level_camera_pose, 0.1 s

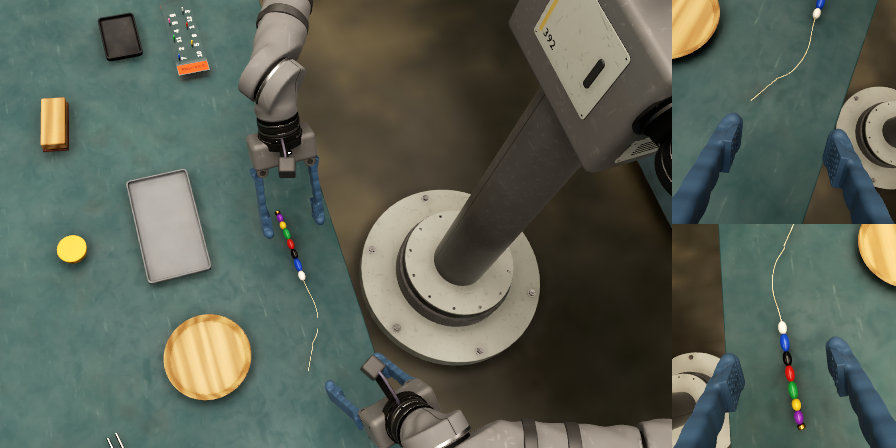R 41 1088 467, 17 84 -51, -95 0 -32, 70. L 147 1095 211, -29 82 48, 86 0 52, 69. Camera 1203, 9 92 39, 99 -10 0
R510772367517584449405500468070 L537774303471582548586500552069

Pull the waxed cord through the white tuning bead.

L538769302471586542582500557070
